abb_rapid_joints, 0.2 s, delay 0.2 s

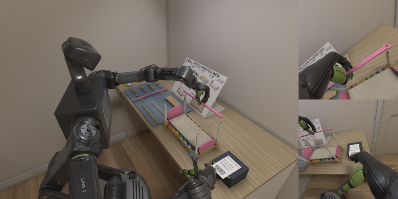R joints 54 79 -55 99 -57 56 -164, 448 -288 179, -26 71 -66, 97 18 -18, 96, tips 15 -12 123, 21 106 124, 4 106 125, -13 107 122, -28 104 102. L joints 83 16 -66 84 40 -104 74, 596 74 234, 3 0 -100, -93 -37 -3, 10, tips 15 -33 124, 24 -58 125, 6 -57 126, -10 -40 63, -21 -39 57. Torso joints 344. Base. Camera 271 -718 839, 4 82 -57, 99 -10 -7
T_ROB_R: MoveAbsJ [54.3,78.6,-55.0,99.2,-57.5,55.6,-163.8], vmax, fine, tool0;
T_ROB_R: g_MoveTo 96.0;
T_ROB_R: Set_thumb [15.0,-12.0,123.1];
T_ROB_R: Set_index [21.1,105.6,124.2];
T_ROB_R: Set_middle [4.0,106.3,125.3];
T_ROB_R: Set_ring [-12.5,106.7,121.6];
T_ROB_R: Set_little [-28.1,104.4,102.2];
T_ROB_L: MoveAbsJ [83.1,16.3,-65.6,83.9,40.4,-103.7,73.7], vmax, fine, tool0;
T_ROB_L: g_MoveTo 9.6;
T_ROB_L: Set_thumb [15.3,-33.2,124.3];
T_ROB_L: Set_index [23.9,-58.0,125.0];
T_ROB_L: Set_middle [6.3,-57.5,125.5];
T_ROB_L: Set_ring [-9.6,-40.0,63.4];
T_ROB_L: Set_little [-20.9,-39.1,57.2];
Set_torso [344.2];
Set_base [0.0,0.0,0.0];

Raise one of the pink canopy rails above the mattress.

T_ROB_R: MoveAbsJ [54.3,78.6,-55.0,99.2,-57.4,55.6,-163.9], vmax, fine, tool0;
T_ROB_L: MoveAbsJ [82.6,15.6,-66.0,83.5,39.3,-103.5,75.1], vmax, fine, tool0;
T_ROB_L: g_MoveTo 0.0;
T_ROB_L: Set_thumb [15.2,-36.2,123.5];
T_ROB_L: Set_index [23.7,-57.1,124.7];
T_ROB_L: Set_middle [6.2,-56.0,124.9];
T_ROB_L: Set_ring [-9.7,-40.1,63.3];
T_ROB_L: Set_little [-21.5,-39.1,58.0];
Set_base [0.0,-0.1,0.0];
